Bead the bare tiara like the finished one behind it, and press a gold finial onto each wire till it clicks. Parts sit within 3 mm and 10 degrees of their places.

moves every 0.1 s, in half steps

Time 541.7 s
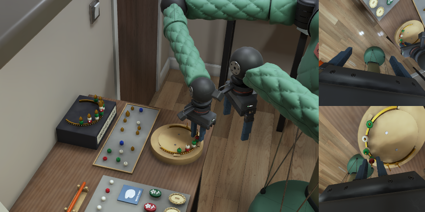C538 R542770547500600500424500565024e523695670 L561709492500600500469500595110e644669399

R488438502500504500500
R466438499500510500500
R433456494500520500500
R406480492500528500500
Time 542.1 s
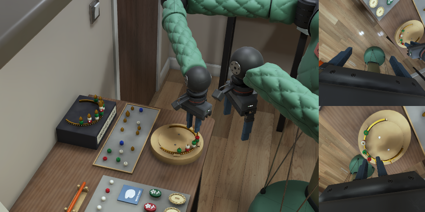C538 R535758546500600500429500570024e523689671 L561709492500600500469500595110e644669399

R390500490500534500500
R385512490500536500500e496506483
R387518491499536502500
R387522491499534502500
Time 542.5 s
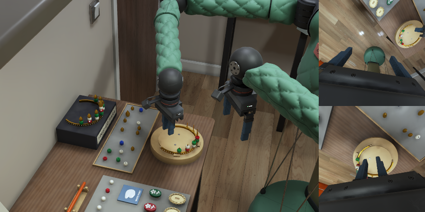C538 R511761543501600500448500586024e522689668 L561709492500600500469500595110e644669399

R390528490499534502500
R392532490499534502500
R392538490499534502500
R393544491499532502500
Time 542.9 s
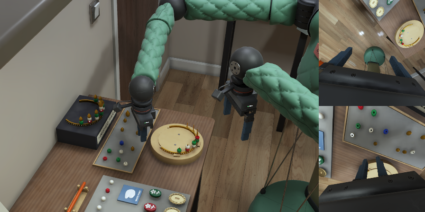C538 R488767541501600500471500596024e521694662 L561709492500600500469500595110e644669399

R406542492499528502500
R428538492499522502500
R454524496499514502500
hold
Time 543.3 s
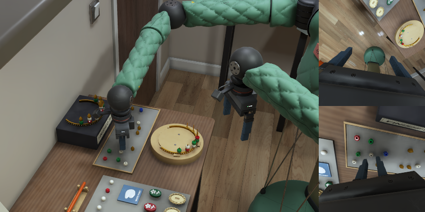C538 R472776539501600500487500599024e521698655 L561709492500600500469500595110e644669399

R497500503499502502500
hold
hold
hold
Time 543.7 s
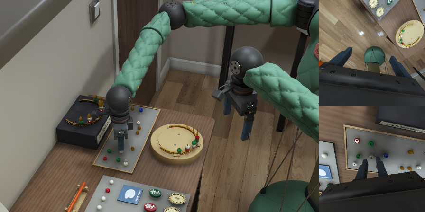C538 R472776539500600500488500599024e521698655 L561709492500600500469500595110e644669399

R503512499
R503526499
R504536500
R502532501
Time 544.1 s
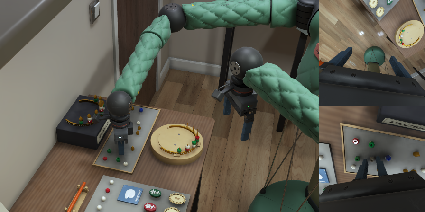C538 R472782539500600500488500599024e521701654 L561709492500600500469500595110e644669399

R501518503
hold
hold
R502496501500500500494
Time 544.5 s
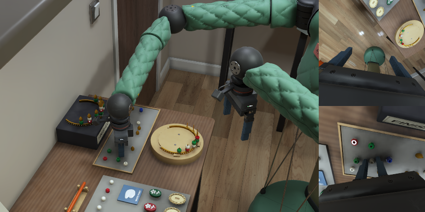C538 R472783539500600500488500599024e521702654 L561709492500600500469500595110e644669399

hold
R501498503500500500494
hold
R501498503500500500495
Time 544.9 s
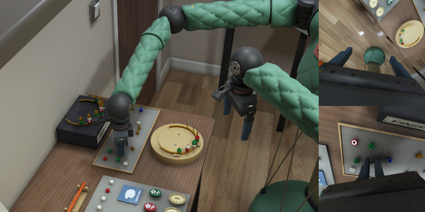C538 R472783539500600500488500599014e521702653 L561709492500600500469500595110e644669399

hold
R504494502500500500495
R512480503
R522460505e498482499
R551446508
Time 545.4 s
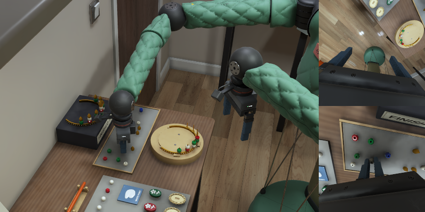C538 R474780539500600500487500599014e521700655 L561709492500600500469500595110e644669399

R578442510
R594448512
R596448513
R601454513
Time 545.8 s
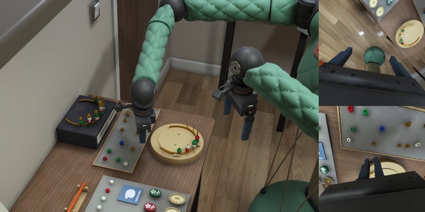C538 R494768541500600500487500599014e522694663 L561709492500600500469500595110e644669399

R601458511
R603460512
R605460513
R604466514e502490512
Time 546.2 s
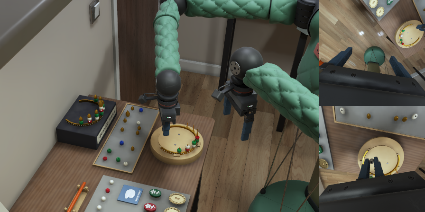C538 R515760543500600500488500599014e522691668 L561709492500600500469500595110e644669399

R604472514e501490509
R607480513
R603488512
R587496509
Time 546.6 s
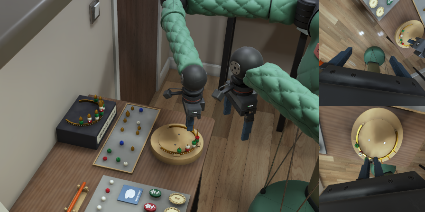C538 R536757546500600500488500599014e523689670 L561709492500600500469500595110e644669399

R566504507
R536504506
hold
R503498503
hold
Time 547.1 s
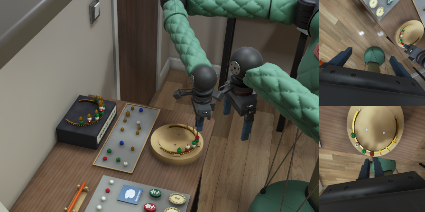C538 R542758546500600500488500599014e523690670 L561709492500600500469500595110e644669399

R501500503
R501508503
R501518503
R503522503
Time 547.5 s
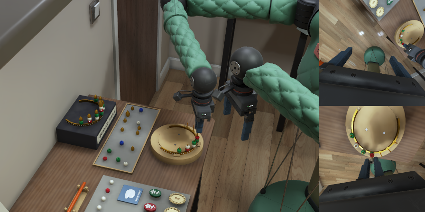C538 R542761546500600500487500599014e523692670 L561709492500600500469500595110e644669399

R501522503
R501522503
R501524503
R501520503
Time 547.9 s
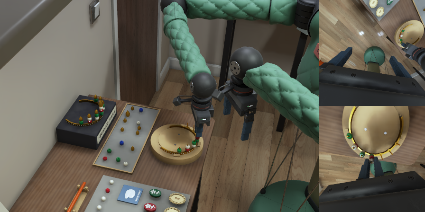C538 R542766546500600500488500599014e523695670 L561709492500600500469500595110e644669399

R501512503
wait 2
R501498503
hold
R501498503500500500511
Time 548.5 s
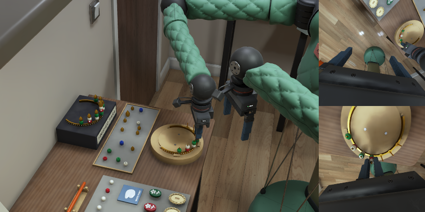C538 R542767547500600500487500599014e523696670 L561709492500600500469500595110e644669399

hold
hold
hold
R502494501
R501474503e498486499
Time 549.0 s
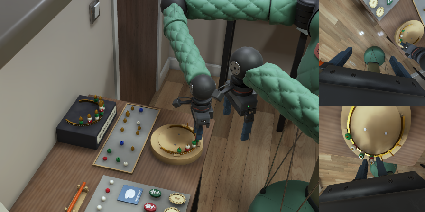C538 R542767547500600500488500599025e523696670 L561709492500600500469500595110e644669399

R495456507499504502500e499478502
R472458521499514502500e504480523
R444478538500526500500e509492536
R424496549500536500500
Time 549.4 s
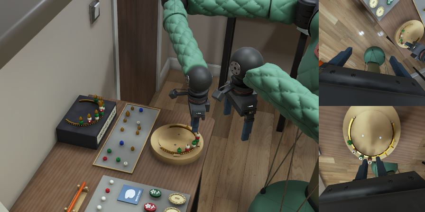C538 R536761550500600500497500600025e524691675 L561709492500600500469500595110e644669399

R420508554500538500500
R420516554500538500500
R418518553500540500500
R421520550500540500500
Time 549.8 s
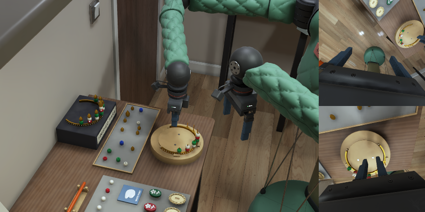C538 R521763559500600500521500598025e527693685 L561709492500600500469500595110e644669399

R418524553500540500500
R418526553499540502500
R418528553499540502500e510508523
R418528553499538502500e507512514
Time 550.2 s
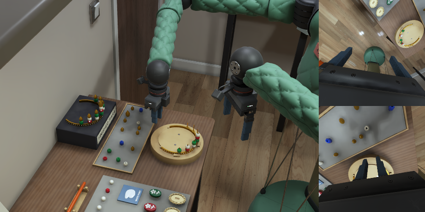C538 R502770571500600500551500586025e530695693 L561709492500600500469500595110e644669399

R419528551500538500500e506514511
R433528544500532500500
R450522532499524502500
R473512519501514503500
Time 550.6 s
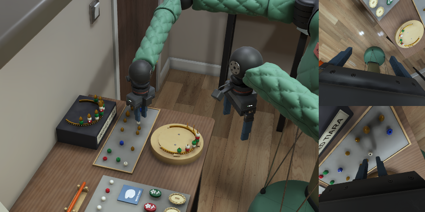C538 R488776580500600500569500572025e532697696 L561709492500600500469500595110e644669399

hold
hold
hold
hold
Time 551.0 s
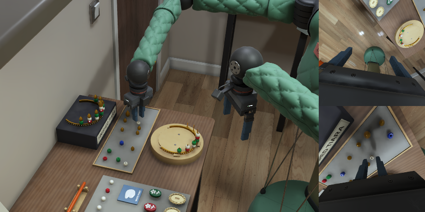C538 R486776581500600500571500570025e532697697 L561709492500600500469500595110e644669399

hold
R502512501500504500500
R502526501500508500500
R502534501500508500500
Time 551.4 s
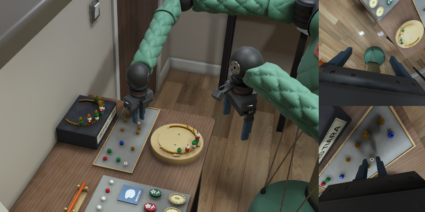C538 R486780581500600500574500568025e532698696 L561709492500600500469500595110e644669399

R502528501
R504518502
hold
hold
R502496501500500500494
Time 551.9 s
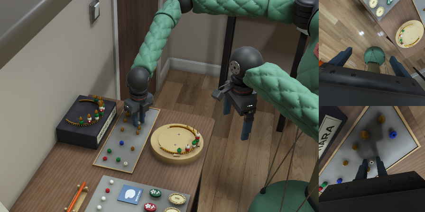C538 R486783581500600500574500567025e532700696 L561709492500600500469500595110e644669399

hold
hold
R500498500500500500494
hold
